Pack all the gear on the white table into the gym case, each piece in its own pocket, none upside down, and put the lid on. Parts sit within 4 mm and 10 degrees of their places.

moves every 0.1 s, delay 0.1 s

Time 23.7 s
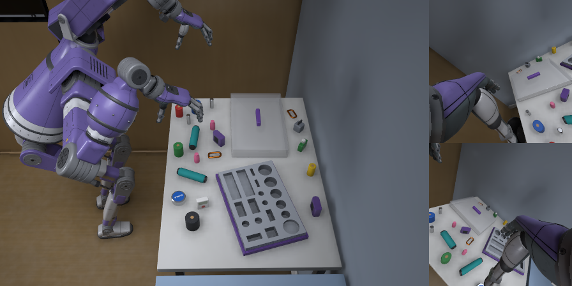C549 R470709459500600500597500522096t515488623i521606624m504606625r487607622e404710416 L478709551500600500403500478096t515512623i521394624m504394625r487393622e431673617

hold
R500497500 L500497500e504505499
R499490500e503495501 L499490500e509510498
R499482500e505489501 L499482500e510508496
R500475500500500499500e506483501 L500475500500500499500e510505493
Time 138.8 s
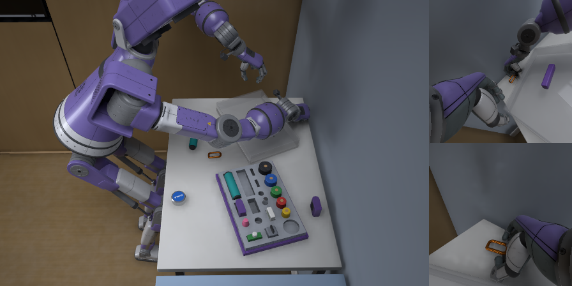C549 R576787538485587546595500531026t516518606i517575608m506544575r490540566e503729462 L534753557503600508401501516033t515477625i523429625m506429625r490459566e467701620

hold
Rt500502500i500497500
Rt500505500i500495500
Ri500495500
Ri501495500
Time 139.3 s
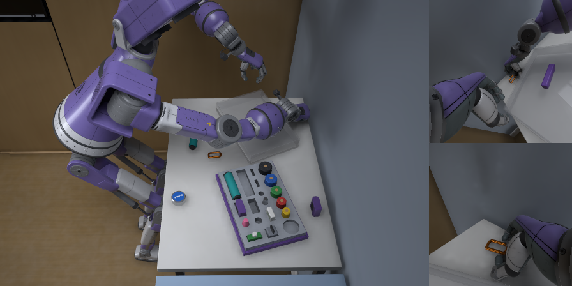C549 R576787538485587546595500531022t516521606i517571608m506544575r490540566e503729462 L534753557503600508401501516033t515477625i523429625m506429625r490459566e467701620

Ri501495500
Ri501495500
Rt501503500i500495500
Rt501504500i500495500
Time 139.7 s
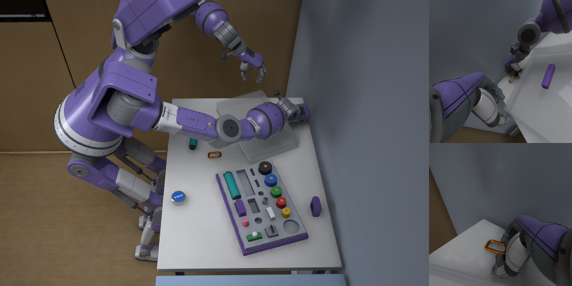C549 R576787538485587546595500531016t516523606i518566608m506544575r490540566e503729462 L534753557503600508401501516033t515477625i523429625m506429625r490459566e467701620

Rt501504500i500495500
Rt500500499i500499500
Rt500502499i501497498m500500499r500500499
Rt500505498i501495497m500500497r500500497
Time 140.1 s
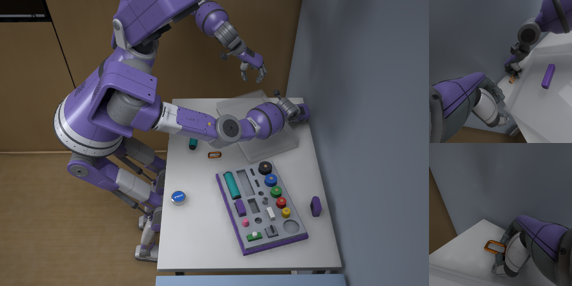C549 R576787538485587546595500531014t517525607i518563609m506544575r490540566e503729462 L534753557503600508401501516033t515477625i523429625m506429625r490459566e467701620

Ri501494497
Rt500506498i501492497m500500497r500500497
Rt500503498i501494497m500500497r500500497
Rt500502499i501495498m500500497
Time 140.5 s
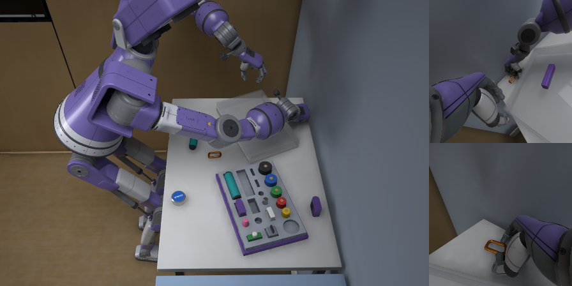C549 R576787538485587546595500531013t517526607i517564609m506544571r490540563e503729462 L534753557503600508401501516033t515477625i523429625m506429625r490459566e467701620

Rm500500497r500500497
Rm500500497r500501498
Rt500502498 Lt500503500i500496501m500503499
Lt500513501i498485502m499516488
Lt500525501i496474501m499524472
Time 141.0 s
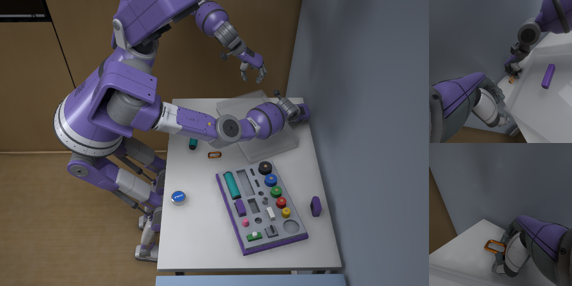C549 R576787537485587546595500531013t517527607i518564609m506544567r490541560e503729462 L534753557503600508401501516034t515478625i523427626m506431624r490459566e467701620

Lt500530498i493472498m500523456
Lt500523497i494480496m501511464
Lt500513497m501503478
Li498497499m501500492
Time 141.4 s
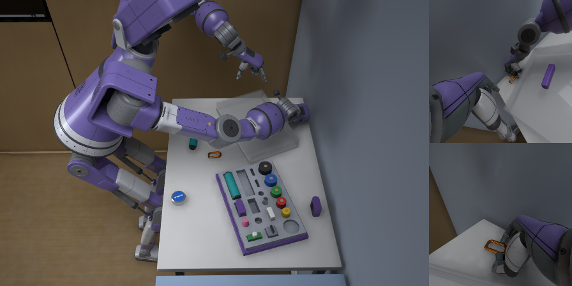C549 R576787538485587546595500531013t517527607i518564609m506544567r490541560e503729462 L534753557503600508401501516067t515509624i517397625m506456580r490459566e467701620

hold
hold
R500491500 L497501495499503501500t500498501i499503501m500500499
R499479498499499499500 L494503488498506502500t500493501i500509501
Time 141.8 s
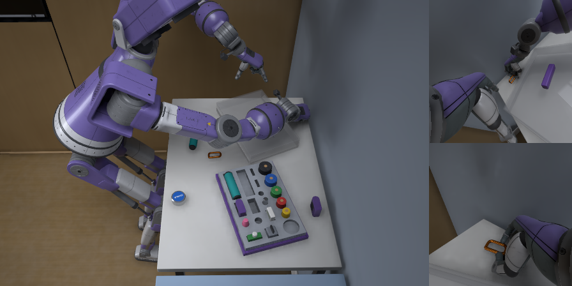C549 R576786537485587546595500531013t517527607i518564609m506544567r490541560e503729462 L534753557503600508401501516071t515512623i515396624m506456575r490459566e467701620

R496467492498496495500 L491505480497510504500t500489501i500512501
R492461484496494492500 L488507474495513505500t500486501i500511498
R488468478494492490500t499503498i501494497r500500499 L486508471495515505500i500510491
R486479475493490488500i501493497m500500498r500501498 L485508470495516506500i500512484
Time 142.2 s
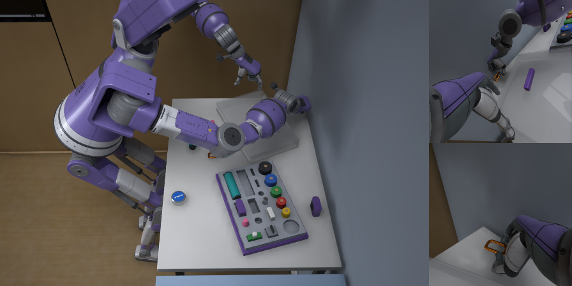C549 R574772532490591541593493537013t517527607i518564609m506544567r490541560e505727451 L529756547497600502405497532051t515499626i515410625m506456574r490459566e468702620

R485488473493488487500t499504498i501492497 L485508469494516506500t500499497i501511484
R485493472493488487500t500505497i501492496m500500497r500501498e493496462 L486508469494516506500t500496493i501508490
R485496473493489487500i502491496m500501498r500501498e492495464 L486508469494516506500t501490486
R485496473493489486500 L485509469494516506500t501489484
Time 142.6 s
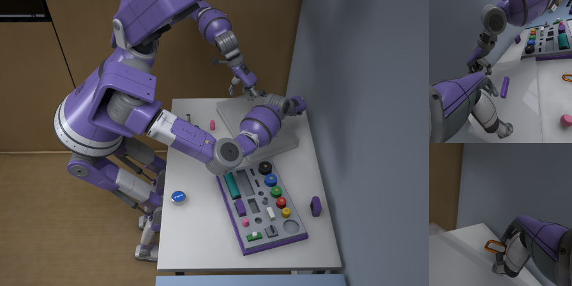C549 R568767520503595530583480553013t517527607i517564609m506544564r490542557e503726434 L522759533488599496417492555039t515494622i516424608m506456574r490459566e473705617

R485497472493489487500m500501499 L485509469494516506500t501490487i500501500e516506488
R486497473493489487500 L485508469495516506500t499501502i500503499m500500499
R485497472492489487500t500503498i501493497 L485508468495516506500t499503502i500501500m500501500
R485497472493489487500t500504498 L485509468494516506500t500499499
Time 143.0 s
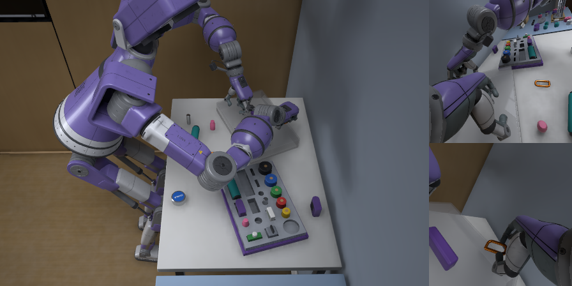C549 R562766508520596521567471568013t517527607i518564609m506545563r490543556e498724419 L515763519477597492434491574029t516485611i516426607m506456574r490459566e480708611

R485497473493489487500i501492496 L486509469494515506500i500501500
R485497472493489487500 L486510469494516506500t500499497i500499500
R486497472493489487500t500503498i501493497 L486511469494516506500t500499499m500499500
R486497472493489487500i501494498 L485513469495515506500t500498499
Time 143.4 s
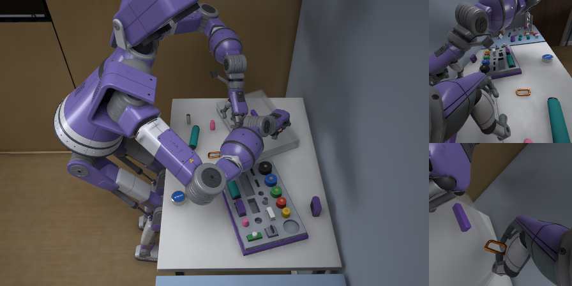C549 R556764495536592515548467581013t517527607i518564609m506545563r490543556e490721406 L508767505467594491454493589027t516483608i516426607m506457574r490459566e487714603

R485497472492489486500t500502498i501495498m500499502r500499501 L485515468495516506500e516515472
R485497472492489487500r500499502 L485517468494516506500e514516470
R485498472493489487500m500499503 L487520471494514505500
R486498472493489487500i500494497 L488523475496512504500
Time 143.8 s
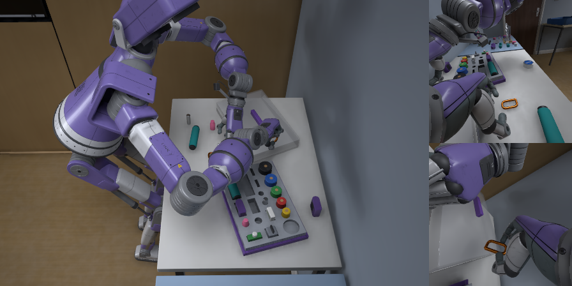C549 R550762482553584512527470591013t517527607i518564609m506544565r490542557e481715394 L501774491456589492478497597025t516481607i516425607m506456574r490459566e494721590

R485498471493490487500r500500501 L492521483497508503500
R486498472493490487500 L497517493498504501500
R486498472493489487500 L499510499
R486498472493489487500m500500501 L500503500
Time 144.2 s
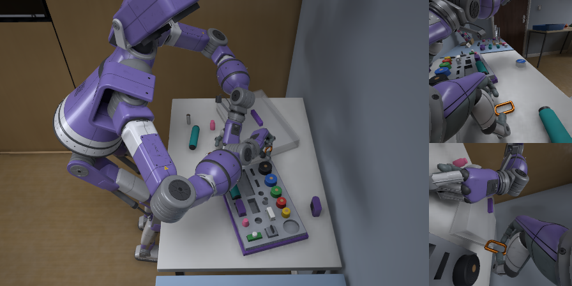C549 R544761470567573513506477597013t517527607i517564609m506544566r490542558e470708385 L498782485452587494488500599025t516481607i516425607m506456574r490459566e495729581

R486498470492489486500
R486499471492489486500t500503498m501500500
R486502471493490487500i501493497m500500498r500500499
R487506473493490488500t500504497e480492493
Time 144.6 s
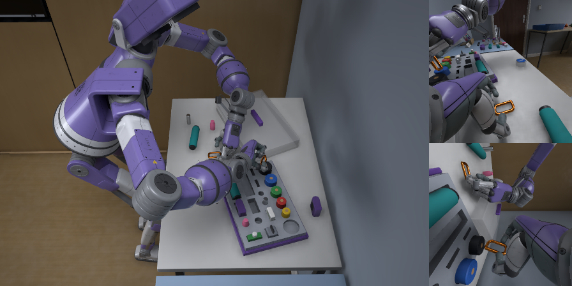C549 R539759457579559518486489598013t517527607i517564609m507544567r490542558e462695380 L498783485452588494488501599025t516481607i516425607m506456574r490459566e495729581

R488512477494491490500t500503498m500501498r500501498
R490517482495493492500i501494497m500501498
R495517490t500501498i501495497m500501500r499500500
R499514496498499499500m500499501r500499501
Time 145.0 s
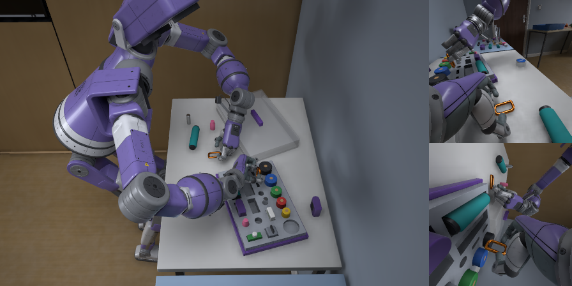C549 R534764448584548524473499596013t517527607i517564609m507545564r490543557e455694378 L498783485452588494488500599025t516481607i516425607m506456574r490459566e495729581

Rm500499502r500499502e501506501
R500502500i501495498m500499502
hold
R500500500
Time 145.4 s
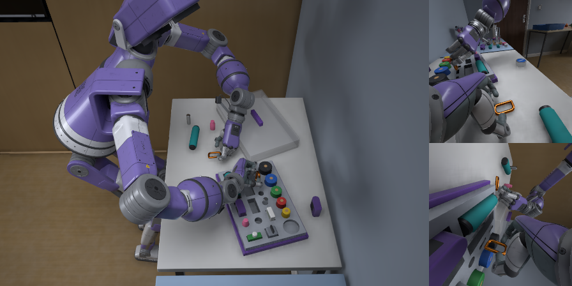C549 R534767448584549523473501596013t517526607i518564608m507544566r490542558e455696378 L498783485452588494488500599025t516481607i516425607m506456574r490459566e495730581

hold
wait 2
R500501501498500498500
R500502502496499496500
R500502501
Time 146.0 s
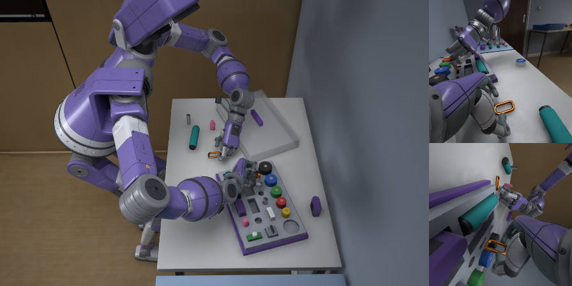C549 R534767448585548523473502596013t517526607i518564608m507544566r490542559e455696378 L498782485452588494488500599025t516481607i516425607m506456574r490459566e495730581

R501502500500500499500
R501502500
R500503500
R500503500
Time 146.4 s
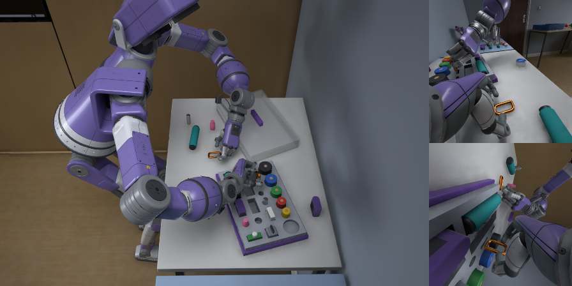C549 R534768448586546522472505596013t517526607i518564608m507544566r490542559e456697378 L498783485452588494488500599025t516481607i516425607m506456574r490459566e495730581

R500503500
R500504501
R500504501
R500503500
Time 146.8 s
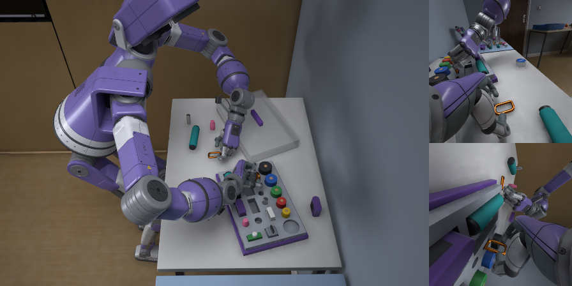C549 R534770448586546522472505596013t517526607i518564608m507544566r490542559e456698378 L498783485452588494488500599025t516481607i516425607m506456574r490459566e495730581

R500503500
R500500500t499503499i501494498r500500501
hold
Rr500500499
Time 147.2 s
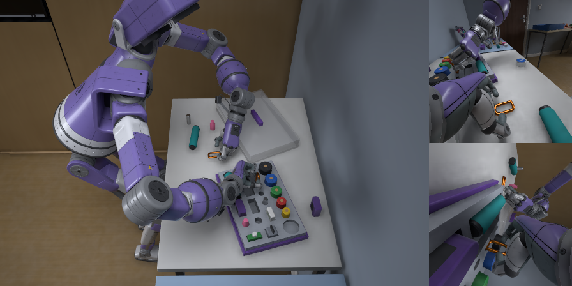C549 R534771448586546522472505596013t517526607i518564608m507544566r490542559e456699378 L498783485452588494488500599025t516481607i516425607m506456574r490459566e495730581

Rm500500499r500500499
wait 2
R500499500t500501498
R500497500m500500501r500500501
R500497499
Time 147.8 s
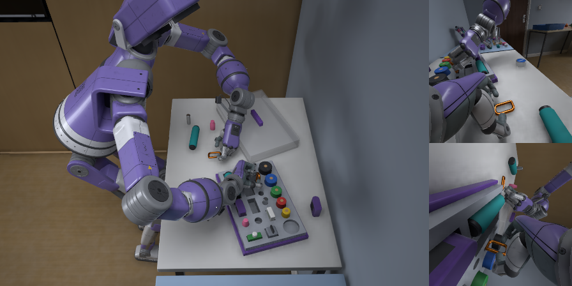C549 R534770448586546522472505596013t517527607i518564609m507544565r490542558e456698378 L498783485452588494488500599025t516481607i516425607m506456574r490459566e495730581

R499499499i501495498
hold
R499501500
R499502500
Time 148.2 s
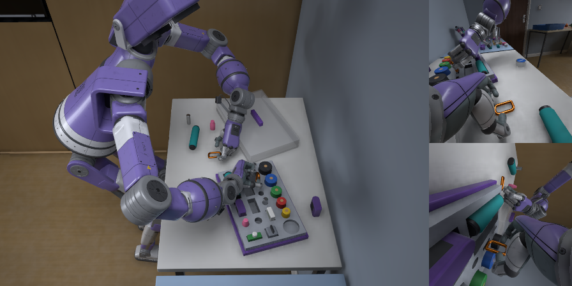C549 R534769448586546522472505596013t517526607i518564609m507544566r490542559e456698378 L498783485452588494488500599025t516481607i516425607m506456574r490459566e495730581

R500502500
R500503500
R500503500
R500503500
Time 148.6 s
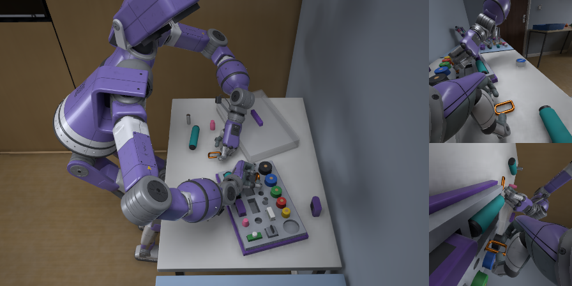C549 R534770448586546522472505596013t517526607i518564609m507544566r490542559e456698378 L498783485452588494488500599025t516481607i516425607m506456574r490459566e495730581

hold
hold
hold
R500500500500499501500
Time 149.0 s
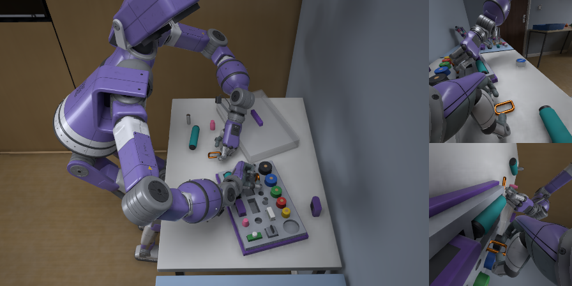C549 R534771448586546522472505596013t517526607i518564609m507544566r490542559e456699378 L498783485452588494488500599025t516481607i516425607m506456574r490459566e495730581

R501501499500498502500
R502502499500498502500
R501503500
R499504500
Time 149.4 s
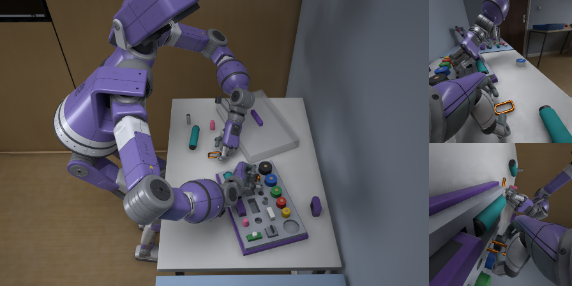C549 R534772448584548524470504595013t517526607i518564609m507544566r490542559e458698379 L498783485452588494488500599025t516481607i516425607m506456574r490459566e495730581

R499505500
R500506500
R501506500
R500505500
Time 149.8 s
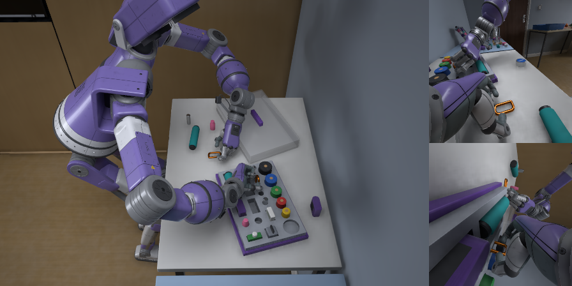C549 R534774448584548524470504595013t517526607i518564609m507544566r490542559e458699379 L498783485452588494488500599025t516481607i516425607m506456574r490459566e495730581

R500504500t500502499
R500504500t500501500i500498499
Rt500499500i500501500
hold
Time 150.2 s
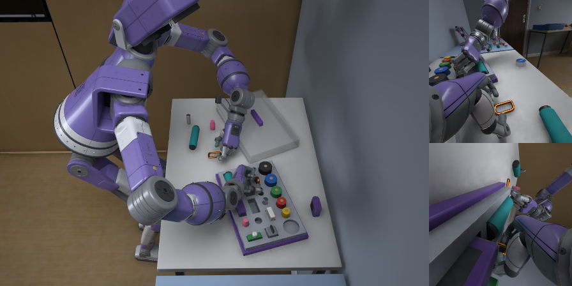C549 R534776448584548524470504595013t517526607i518564609m507544566r490542559e459700379 L498782485452588494488500599025t516481607i516425607m506456574r490459566e495730581

Rt500498500i500502500
Rt500497500i500504500
Ri499506500m500500504r500499503
Rt500500499i499504499m500500506r500499505
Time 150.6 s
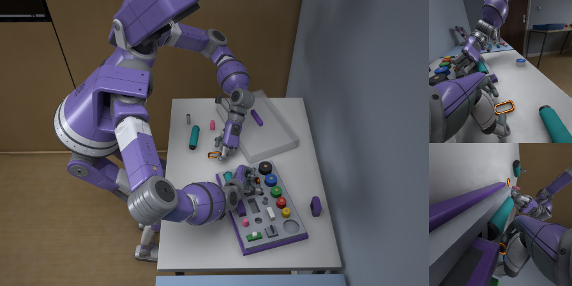C549 R534776448584548524470504595016t517524607i518566609m507544566r490542559e459700379 L498783485452588494488500599025t516481607i516425607m506456574r490459566e495730581

Rt500501500m500500506r500499505
Rm500500504r500499504
hold
hold
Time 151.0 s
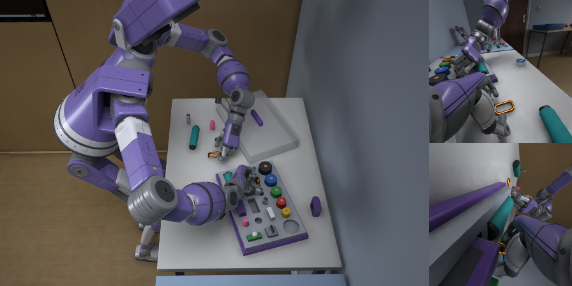C549 R534776448584548524470504595018t517524607i517570608m507544573r490540565e459700379 L498783485452588494488500599025t516481607i516425607m506456574r490459566e495730581

Rm500500501 L500501500
L500503500
L500504500
L500505500
L500505500
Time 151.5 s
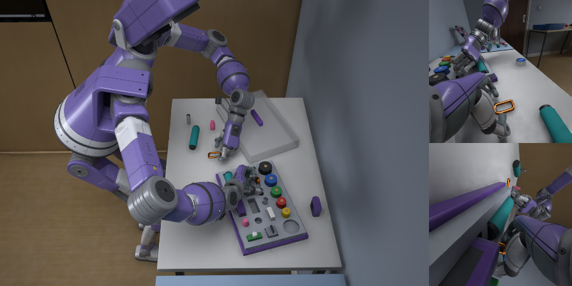C549 R534776448584548524470504595018t517524607i517570608m506544574r490540566e459700379 L498783485452588494488500599025t516481607i516425607m506456574r490459566e495730581

L500505500
L500505500
L500505500
L500505500
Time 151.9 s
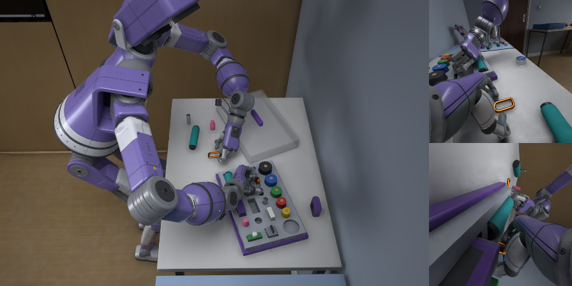C549 R534776448584548524470504595018t517524607i517570608m506544574r490540566e459700379 L498786485452588494488500599025t516481607i516425607m506456574r490459566e494731580

L500505500
L500500500
hold
hold
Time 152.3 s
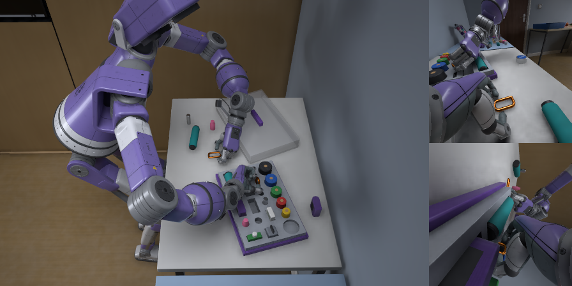C549 R534776448584548524470504595018t517524607i517570608m506544574r490540566e459700379 L498787485452588494488500599025t517481606i516425607m506456574r490459566e494732580

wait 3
Li500501500
Lt500496500i500505501
hold
Li501505500
Li501505500
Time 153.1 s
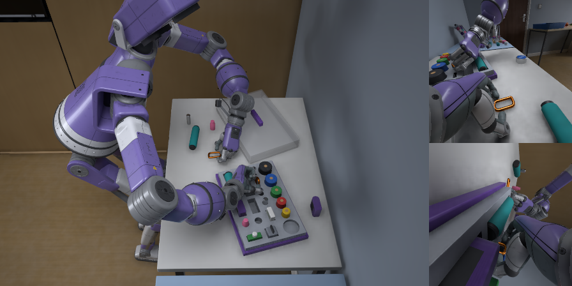C549 R534776448584548524470504595018t517524607i517570608m506544574r490540566e459700379 L498787485452588494488500599020t516478607i517429608m506456574r490459566e494732580

Li501505500
Lt501497500i501505500
Lt501496500i501505500
Lt500496500i500505500
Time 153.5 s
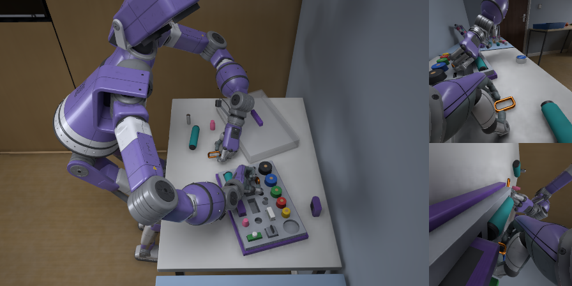C549 R534776448584548524470504595018t517524607i517570608m506544574r490540566e459700379 L498787485452588494488500599015t517476607i518435608m506456574r490459566e494732580

Lt500496500i500505500
Lt500499499i500502499
Lt500496498i501504497m500500497r500500498
Lt500495497i501505496r500500497
Lt500494498i501507497m500500497
Lt500497498i501507497m500500497r500500497
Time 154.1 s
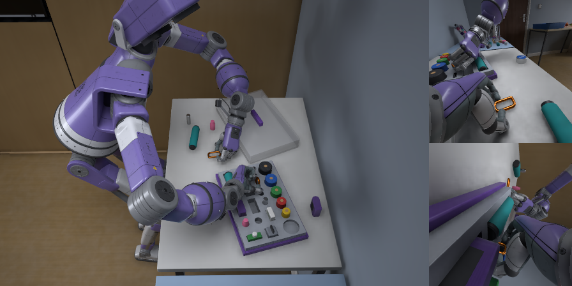C549 R534776448584548524470504595018t517524607i517570608m506544574r490540566e459700379 L498787485452588494488500599012t517473607i518435608m506456572r490459563e494732580

Lt500498499i501506498m500500497r500500497
Lm500500497
Lm500500497r500499498
R500493500 L501493499500500499500
R500484500 L501483499500500498500
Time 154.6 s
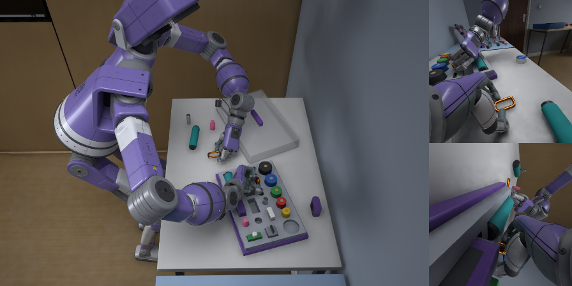C549 R534776448584548524470504595018t517524607i517570608m506544574r490540566e459700379 L498787485452588494488500599012t517473607i518436608m506456568r490459560e494732580

R503475498501503502500 L504476496501500493500
R506467495503507504500 L508475492503499487500
R509468492505511506500 L510477489504498483500
R512475491507514508500 L511482488504499482500
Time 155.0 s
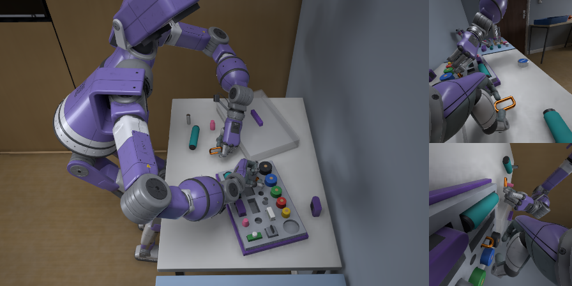C549 R535766447584550521475501597018t517524607i517570608m506544574r490540566e455696378 L501778484462592496487500599012t517473607i518436608m506456567r490458559e497726581

R513482491507515509500 L512485488504499481500
R512486490506515509500 L511488488504498481500
R511489490507515508500 L511489488503498481500
R510491490507514508500 L511490488503499481500
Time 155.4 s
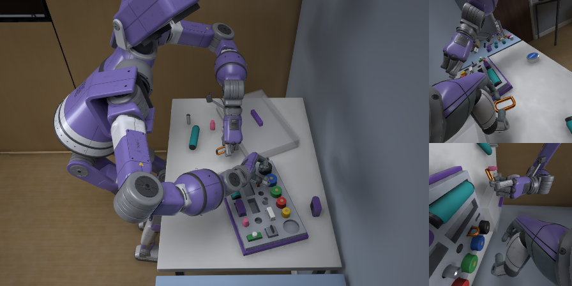C549 R541757442580559508497490599018t517524607i517570608m506544574r490540566e452693377 L507771479490599501485497599012t517473607i518436608m506456567r490458559e502720576

R509494489506514509500 L511491489504499481500e509492483
R509494489506515508500 L511493489504498482500
R507495490506515508500 L511494489504498482500
R505496490507515509500 L511494488504499481500
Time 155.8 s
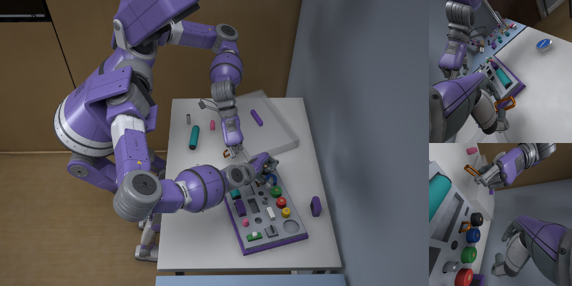C549 R545754437573568498521481596018t517524607i517570608m506544574r490540566e452691377 L513767474518598506482497598012t517473607i518436608m506456567r490458559e506717569

R504497490507514508500 L511494488504499481500
R503497489506514508500 L511494489504499481500
R501498489506515508500 L511496489504499481500
R499498490506515508500 L512496488504498481500
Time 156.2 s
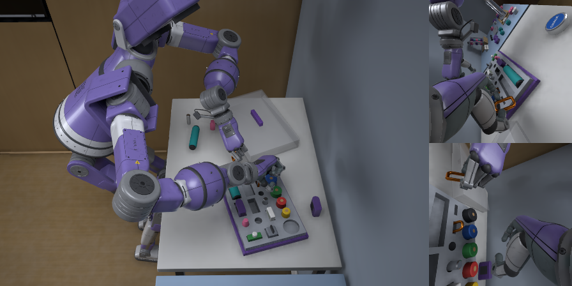C549 R546753432562578490544476586018t517524607i517570608m506544574r490540566e451691377 L519764469544589512479497598012t517473607i518436608m506456567r490458559e508717560

R497499489506515509500 L512497488504498481500e502499476
R496499489507514509500 L512498488504499481500e501499477
R495499490507514508500 L512500489504499481500e499501477
R493499490506515508500e492505499 L511503489504498481500e498504477
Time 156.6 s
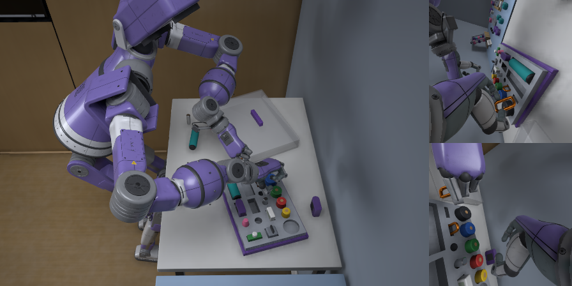C549 R544753427548587486565475572018t517524607i517570608m506544574r490540566e449691376 L525762464567572518476498597012t517473607i518436608m506456567r490458559e508717550

R491499489506515508500 L510505490503499483500e497505479
R489500488506514509500 L509508491502499486500e495511485
R489498489506514508500 L506510494502500491500e493516492
R487500490506515508500 L502512498501500496500e493516498
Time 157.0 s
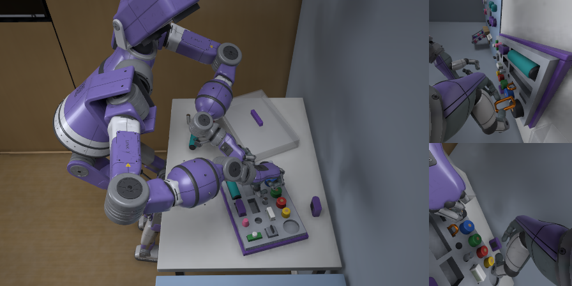C549 R540753423533593486582479553018t517524607i517570608m506544574r490540566e445693376 L530764460582552523473500596012t517473607i518436608m506456567r490458559e507720541

R486500490506515508500 L501508500t499498498e494512501
R485499489506514509500 L500504500e495509503
R485499489507514509500 Le496508503
R483500489507515509500 Le496508503
